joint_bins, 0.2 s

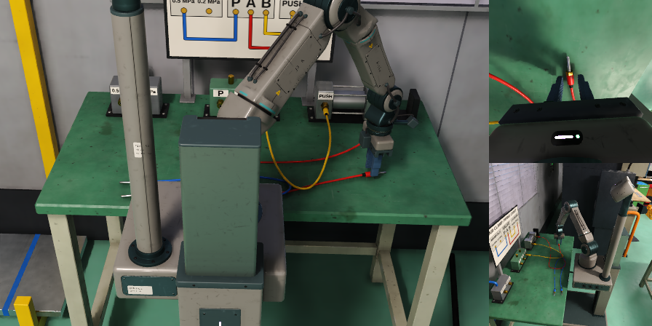R joints 48 43 -5 107 6 31 23, 364 -389 30, -1 1 -100, -98 -18 0, 29. Torso joints 530. Base. Camera -1000 -41 1008, 81 0 -58, 1 -100 2

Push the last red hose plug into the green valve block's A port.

129 133 129 127 128 125 126 66 128 128 128 128
